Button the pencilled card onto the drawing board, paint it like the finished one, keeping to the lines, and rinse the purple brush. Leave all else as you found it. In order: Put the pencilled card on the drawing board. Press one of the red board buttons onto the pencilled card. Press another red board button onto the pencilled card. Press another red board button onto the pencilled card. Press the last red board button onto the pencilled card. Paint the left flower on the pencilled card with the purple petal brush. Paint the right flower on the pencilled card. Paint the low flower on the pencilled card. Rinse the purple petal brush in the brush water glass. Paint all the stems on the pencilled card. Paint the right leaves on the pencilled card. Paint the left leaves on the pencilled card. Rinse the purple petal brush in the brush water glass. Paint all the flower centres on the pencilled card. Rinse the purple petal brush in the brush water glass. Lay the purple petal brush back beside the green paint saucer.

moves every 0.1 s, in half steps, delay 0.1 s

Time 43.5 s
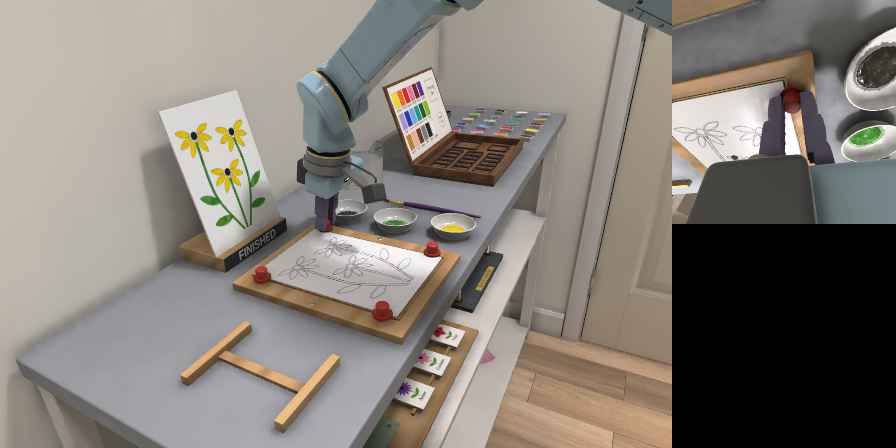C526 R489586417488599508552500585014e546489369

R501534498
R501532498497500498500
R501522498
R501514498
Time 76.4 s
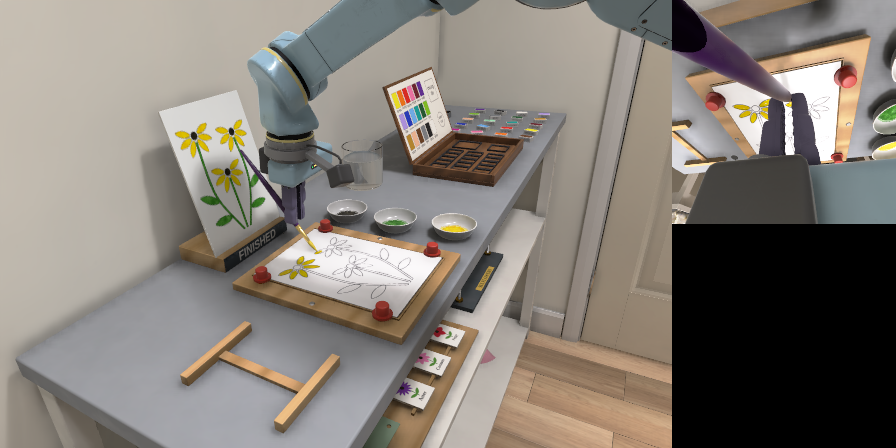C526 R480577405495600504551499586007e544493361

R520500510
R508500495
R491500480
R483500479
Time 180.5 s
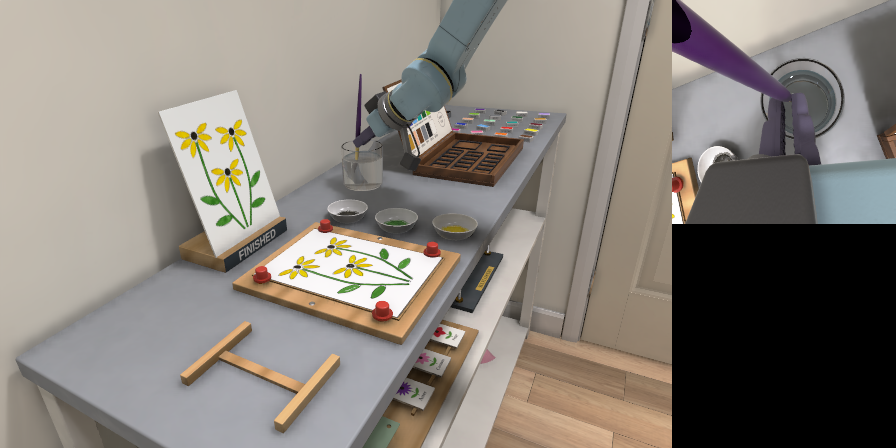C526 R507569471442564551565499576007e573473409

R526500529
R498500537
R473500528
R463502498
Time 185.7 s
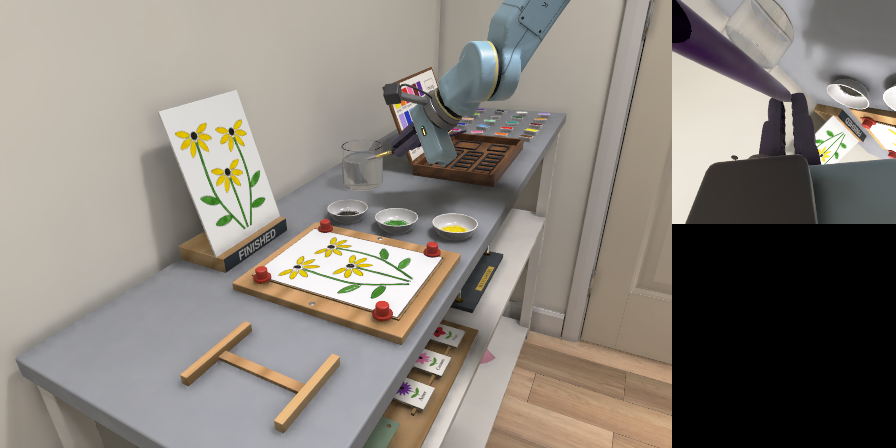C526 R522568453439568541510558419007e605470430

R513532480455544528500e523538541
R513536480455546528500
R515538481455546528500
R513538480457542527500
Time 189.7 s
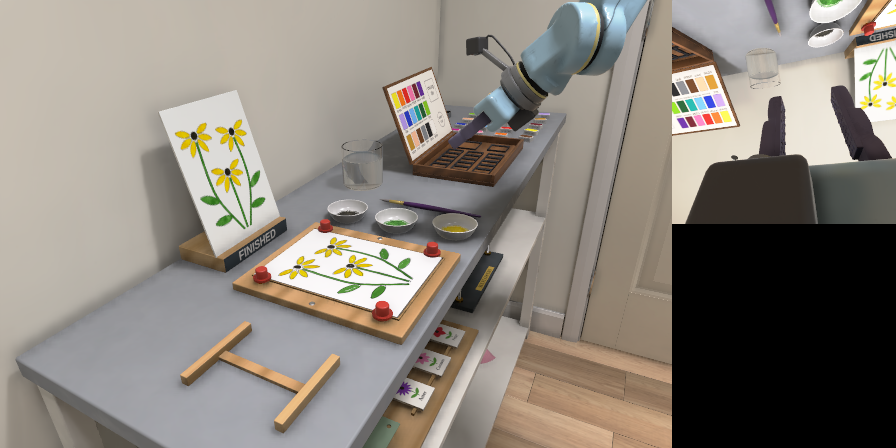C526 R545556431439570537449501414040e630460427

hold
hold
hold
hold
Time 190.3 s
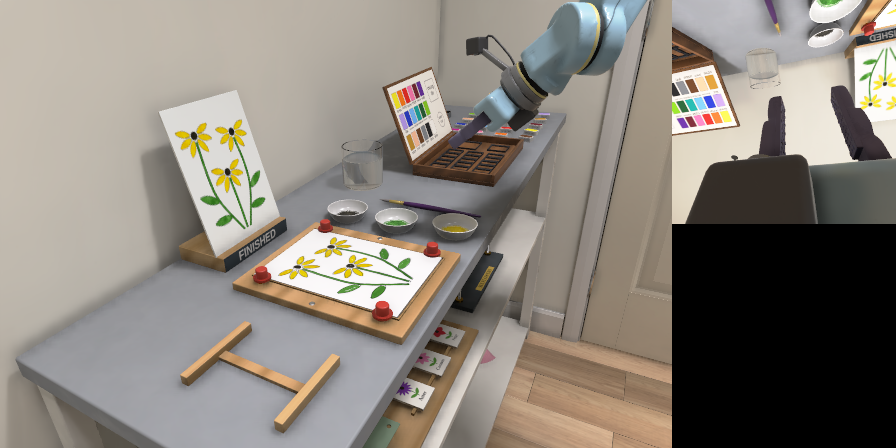C526 R545556431439570537449501414040e630460427

done
